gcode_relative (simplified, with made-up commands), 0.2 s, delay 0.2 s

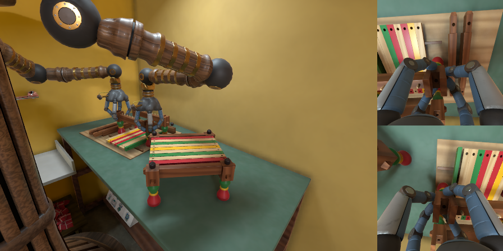R 532 -183 121, -1 -2 -100, 86 52 -2, 32, tips 0 -26 172, 33 -10 176, -11 26 173, -21 -9 170. L 620 89 124, 0 1 -100, -41 91 1, 34, tips 0 26 172, 33 10 176, -10 -28 173, -21 9 170. Base. Camera -312 -667 517, 89 27 -37, 31 -95 3

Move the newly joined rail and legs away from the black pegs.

T1 G91 G1 X0.8 Y4.0 Z0.0 A0.0 B0.0 C0.0 S17.2
T2 G91 G1 X-0.6 Y-3.4 Z-0.1 A0.0 B0.0 C0.0 S19.3
